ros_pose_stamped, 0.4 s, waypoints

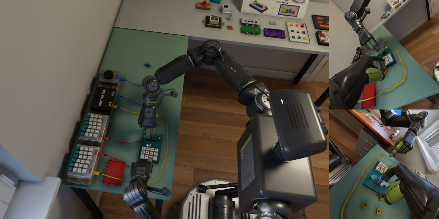R 464 -196 63, -2 2 -100, -1 100 3, 42, tips 15 18 125, 24 75 126, 6 75 125, -10 41 62, -21 40 56. L 456 18 69, 0 -15 -99, -4 99 -15, 0, tips 33 -78 94, 29 -110 121, 6 -40 64, -10 -38 59, -22 -38 55. Base. Camera 379 390 1140, 3 -55 -84, -99 -12 4
right_pose: {position: {x: 0.4638, y: -0.1955, z: 0.0634}, orientation: {x: 0.005, y: -1.000, z: -0.013, w: 0.010}}
right_gripper: {position: 0.0421}
right_thumb: {thumb_x: 0.0148, thumb_y: 0.0180, thumb_z: 0.1246}
right_index: {index_x: 0.0239, index_y: 0.0750, index_z: 0.1257}
right_middle: {middle_x: 0.0065, middle_y: 0.0752, middle_z: 0.1254}
right_ring: {ring_x: -0.0099, ring_y: 0.0405, ring_z: 0.0620}
right_little: {little_x: -0.0213, little_y: 0.0397, little_z: 0.0561}
left_pose: {position: {x: 0.4561, y: 0.0180, z: 0.0686}, orientation: {x: -0.018, y: 0.997, z: -0.073, w: 0.001}}
left_gripper: {position: 0.0000}
left_thumb: {thumb_x: 0.0331, thumb_y: -0.0781, thumb_z: 0.0944}
left_index: {index_x: 0.0286, index_y: -0.1100, index_z: 0.1214}
left_middle: {middle_x: 0.0057, middle_y: -0.0401, middle_z: 0.0644}
left_ring: {ring_x: -0.0101, ring_y: -0.0377, ring_z: 0.0586}
left_little: {little_x: -0.0222, little_y: -0.0378, little_z: 0.0545}
base: {forward: 0.0000, left: 0.0000, turn_left: 0.000}

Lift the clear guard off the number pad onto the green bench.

right_pose: {position: {x: 0.4778, y: -0.2505, z: 0.0503}, orientation: {x: -0.005, y: -1.000, z: -0.017, w: 0.008}}
right_gripper: {position: 0.0393}
right_thumb: {thumb_x: 0.0149, thumb_y: 0.0196, thumb_z: 0.1244}
right_index: {index_x: 0.0237, index_y: 0.0732, index_z: 0.1254}
right_middle: {middle_x: 0.0063, middle_y: 0.0735, middle_z: 0.1250}
right_ring: {ring_x: -0.0098, ring_y: 0.0407, ring_z: 0.0634}
right_little: {little_x: -0.0206, little_y: 0.0396, little_z: 0.0574}
left_pose: {position: {x: 0.4563, y: 0.0168, z: 0.0683}, orientation: {x: -0.018, y: 0.997, z: -0.073, w: 0.001}}
left_thumb: {thumb_x: 0.0330, thumb_y: -0.0789, thumb_z: 0.0945}
left_index: {index_x: 0.0288, index_y: -0.1098, index_z: 0.1209}
left_ring: {ring_x: -0.0102, ring_y: -0.0376, ring_z: 0.0589}
left_little: {little_x: -0.0220, little_y: -0.0379, little_z: 0.0544}
base: {forward: -0.0002, left: -0.0002, turn_left: 0.000}
